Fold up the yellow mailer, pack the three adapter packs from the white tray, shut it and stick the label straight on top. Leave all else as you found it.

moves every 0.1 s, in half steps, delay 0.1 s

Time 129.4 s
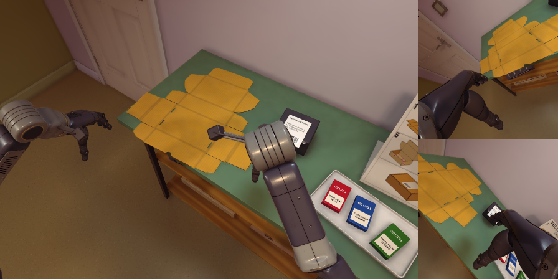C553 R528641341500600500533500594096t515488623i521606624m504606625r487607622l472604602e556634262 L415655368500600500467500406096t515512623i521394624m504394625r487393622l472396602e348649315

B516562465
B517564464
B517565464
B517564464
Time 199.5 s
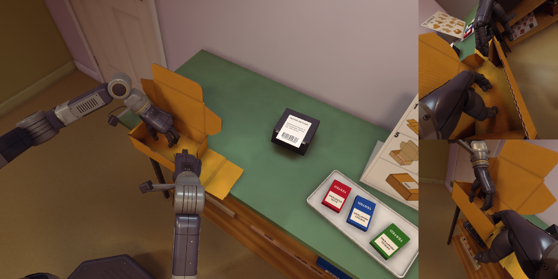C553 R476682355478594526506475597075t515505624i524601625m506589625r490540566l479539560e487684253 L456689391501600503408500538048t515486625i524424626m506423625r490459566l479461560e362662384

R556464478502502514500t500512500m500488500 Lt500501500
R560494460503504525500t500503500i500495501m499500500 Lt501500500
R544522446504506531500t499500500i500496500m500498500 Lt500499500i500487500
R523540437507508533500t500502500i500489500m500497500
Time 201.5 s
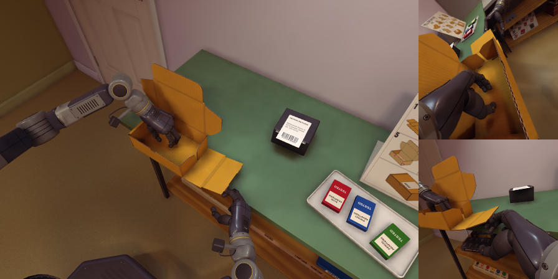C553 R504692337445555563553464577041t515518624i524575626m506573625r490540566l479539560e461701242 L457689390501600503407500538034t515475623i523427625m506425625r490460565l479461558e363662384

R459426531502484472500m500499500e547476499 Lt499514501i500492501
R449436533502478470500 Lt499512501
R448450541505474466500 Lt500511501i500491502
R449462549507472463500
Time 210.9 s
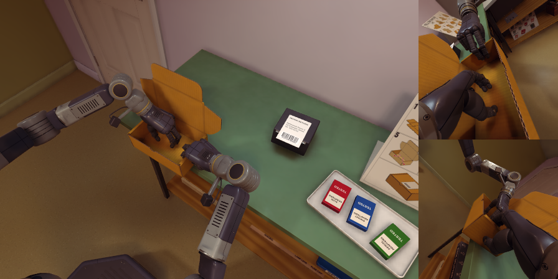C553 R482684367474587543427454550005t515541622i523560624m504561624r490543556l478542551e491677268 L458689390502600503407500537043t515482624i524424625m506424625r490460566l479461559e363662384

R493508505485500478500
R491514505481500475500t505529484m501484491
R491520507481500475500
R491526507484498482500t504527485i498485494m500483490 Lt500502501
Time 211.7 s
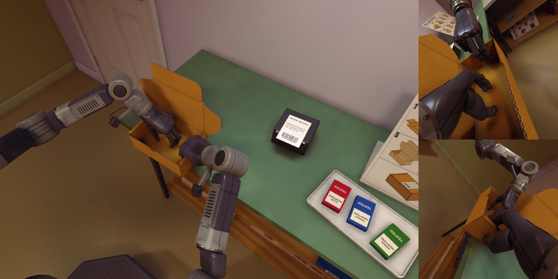C553 R483684367494594532420476555004t516544621i524561624m507563624r491542553l478542551e495671271 L457689390502600504407500537043t515482625i524425625m506424625r490460566l479461559e363662384

R489506505 L489472505t500504500
R483504508 L487468508t500501500i500502500
R479504505494500497500 L483482508502502500500t500499500i500495500
R477504505494502497500 L480494509i500493501
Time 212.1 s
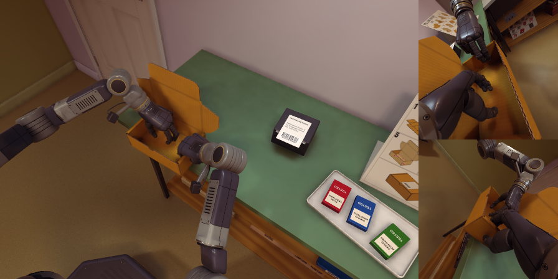C553 R481683368494595531419477555004t516544621i524561624m507563624r490542554l478542551e496669271 L455685392499600504407498538043t514485625i524431625m506424625r490460566l479461559e362659385

R477504507 L480496509500504500500
L487498504
R494506501 Lt500499500i500499500
hold
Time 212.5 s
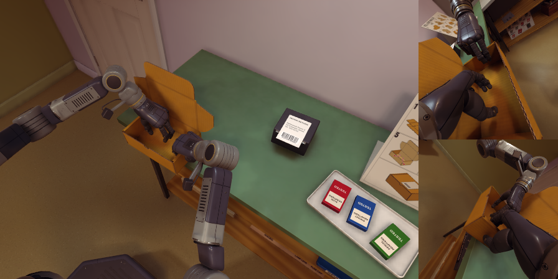C553 R478683370495595530420479556004t516544621i524561625m507562624r490542554l478542551e495669272 L452684393499600504408498540045t515483625i524424626m506424625r490460566l479461559e360659386

hold
B501497500
B503490500
B506480499
B509469498
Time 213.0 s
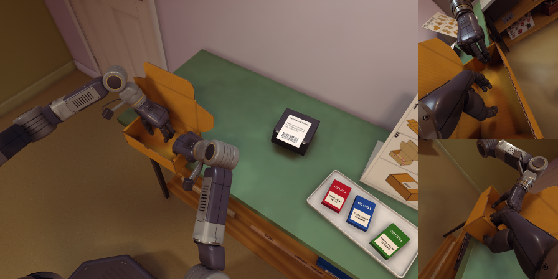C553 R479683369496595529420479556004t516544621i524561625m507563625r490542555l478542551e500669271 L454684393500600504408498540044t515483625i524424626m506424625r490460566l479461559e364659384

R509506493 B512459498
B515450498
B517444497
B517440497
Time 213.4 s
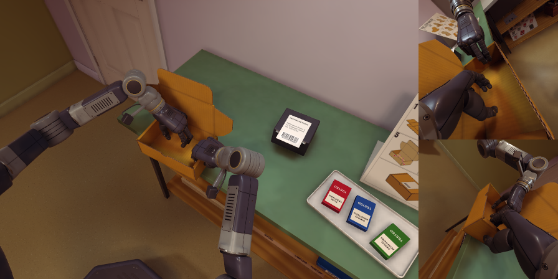C553 R499683362496595530420479556003t516544621i524561624m507563625r490542555l478542551e520669263 L474684385500600504409498540044t515483625i524424626m506424625r490460566l479461559e386659377

B518438497
B518438497
B518439497
B517442497
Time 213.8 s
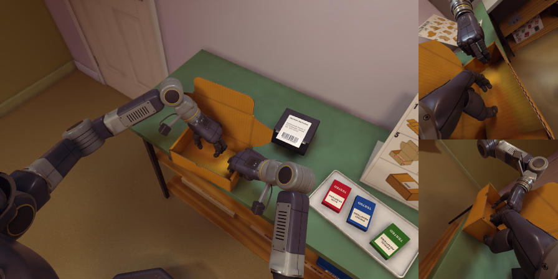C553 R527683351496595530421479557003t516544621i524561624m507563625r490542555l478542551e547669252 L503684375500600504409498541044t515483625i524424626m506424625r490460566l479461559e414659368

L498500500 B516447497
B513455498
B511463498
Rt505527484m498483491 B508472499
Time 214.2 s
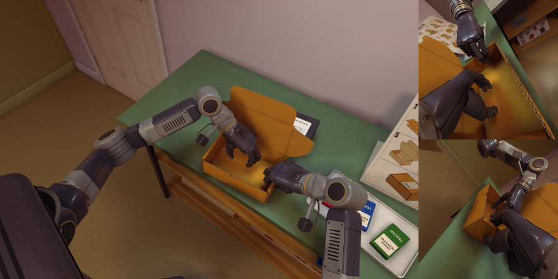C553 R548683343496595530421478557003t516544621i524561624m507563625r490542555l478542551e563669246 L524685367499600504409498542044t515483625i524424626m506424625r490460566l479461559e431659362

B505482499
hold
hold
hold
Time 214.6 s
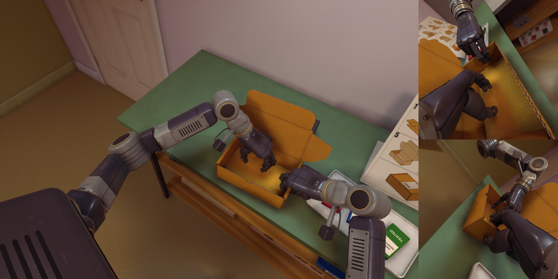C553 R556683339496595530421478558004t516544621i524561624m507563624r490542555l478542551e572669242 L532685363499600504409497542044t515483625i524424626m506424625r490460566l479461559e439659359

hold
hold
hold
hold
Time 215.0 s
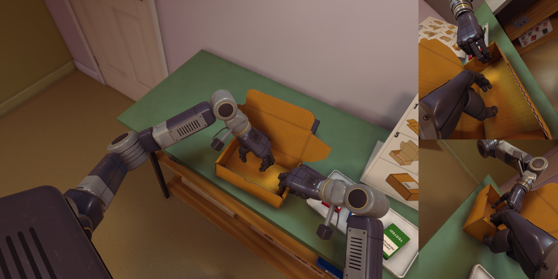C553 R556683340496595530421479558003t516544621i524561624m507563624r490542555l478542551e571669242 L531685364500600504409498542044t515483625i524424626m506424625r490460566l479461559e439659359

hold
R498500500500500500500
hold
hold
hold
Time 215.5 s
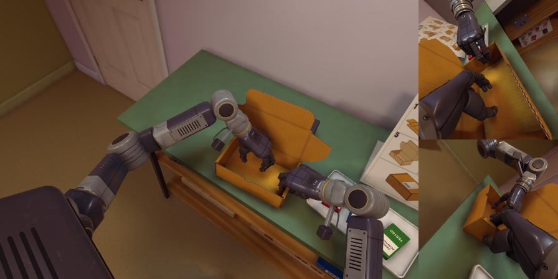C553 R556683340496595530421478558004t516543621i524561624m507563624r490542555l478542551e571669242 L532685364499600504409498542044t515483625i524424626m506424625r490460566l479461559e439659359

Rt503517492i498491497m499489496 L498476498t500494500i500506500m500506500
Rt501503499i500498500m500498500r500501500 L498452498m500510500
Rt500499500i500501500m500501500r500500501 L498430498t500495500i500506500m500505500
R500500498t500498500i500502500m500502500r500499500 L496422499t500495500i500506500m500504500
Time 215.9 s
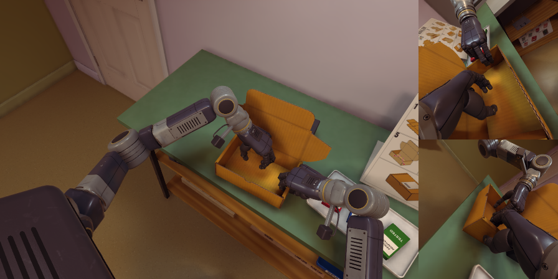C553 R556683340496595530421478558006t516542622i524562625m507564625r490543555l478542551e571669242 L531678364500600504409498542033t515478625i524429626m506431625r490460566l479461559e441654360

Rt500497500i500503500m500503500r500499500 L482438499501500496500t500499500i500502500m501500500
R498496500t500491501i500506500m500506500r500500501l500499501 L461462503501500492500t501489498i499506499m500506499r500500499l500500499e464496509
R492480503t500479502i500515500m499516500r500499502l500500503 L428478510502500486500t500497500i500501500m500501500r500500499l500500501e428524506
R487460504t500472502i500522500m499522500r500499507l500499504 L403488516503502480500t501490498i500506499m500504499l500500499e405544499
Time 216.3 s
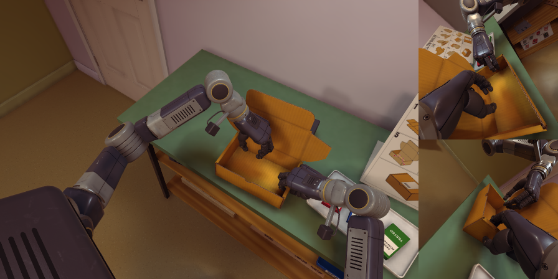C553 R556683340496595530421479558014t516538622i524566625m507568625r490542556l478542551e571669242 L528667364503600505409500542026t515474624i523433626m507433625r490460566l479461559e438652361

R490436503t500477501i500516500m499515500r500499505l501498506 L396498523503502480500t500503501i501499500m500499501r500500501l500500501e403552488
R500424500i500507500m500505500l501498504 L403504527503502482500e414550480
R523436493496500497500i500501500r500501503l501500502 L420508525502500484500t499505501
R548460487493500495500t500498500l500500502 L439508520502500488500i500499500m500499500l501500500
